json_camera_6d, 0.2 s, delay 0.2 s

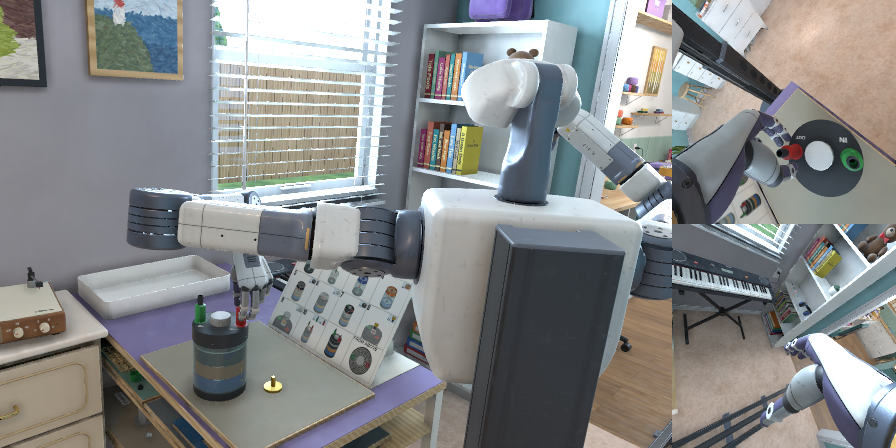R 480 -104 1366, -7 96 26, 4 -25 97, 96, tips 15 -12 123, 21 106 124, 4 106 125, -13 107 122, -28 104 102. L -209 185 1178, -19 86 47, -46 -50 73, 33, tips 15 -23 124, 24 -71 125, 6 -71 125, -10 -40 64, -22 -39 57. Camera 710, 7 -96 -26
{"right": {"position": [0.480, -0.104, 1.366], "rotation": [-0.997, -0.074, 0.022, 0.040, -0.255, 0.966], "gripper": 0.096, "thumb": [0.015, -0.012, 0.123], "index": [0.021, 0.106, 0.124], "middle": [0.004, 0.106, 0.125], "ring": [-0.013, 0.107, 0.122], "little": [-0.028, 0.104, 0.102]}, "left": {"position": [-0.209, 0.185, 1.178], "rotation": [-0.866, 0.076, -0.495, -0.463, -0.498, 0.733], "gripper": 0.033, "thumb": [0.015, -0.023, 0.124], "index": [0.024, -0.071, 0.125], "middle": [0.006, -0.071, 0.125], "ring": [-0.010, -0.040, 0.064], "little": [-0.022, -0.039, 0.057]}}

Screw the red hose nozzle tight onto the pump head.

{"right": {"position": [0.479, -0.104, 1.366], "rotation": [-0.997, -0.074, 0.024, 0.042, -0.255, 0.966], "gripper": 0.096, "thumb": [0.015, -0.012, 0.123], "index": [0.021, 0.106, 0.124], "middle": [0.004, 0.106, 0.125], "ring": [-0.013, 0.107, 0.122], "little": [-0.028, 0.104, 0.102]}, "left": {"position": [-0.208, 0.184, 1.177], "rotation": [-0.231, 0.236, -0.944, -0.920, -0.369, 0.133], "gripper": 0.033, "thumb": [0.015, -0.023, 0.124], "index": [0.024, -0.071, 0.125], "middle": [0.006, -0.071, 0.125], "ring": [-0.010, -0.040, 0.066], "little": [-0.022, -0.039, 0.060]}}
